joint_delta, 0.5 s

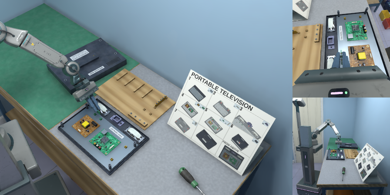R joints 33 51 -59 117 4 28 83, 13 -475 84, -62 -17 -77, -26 96 0, 7. Torso joints 541. Base. Camera -960 -157 1286, 56 -35 -75, -53 -85 -1

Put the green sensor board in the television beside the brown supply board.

R501504506504503491500493 B500500500
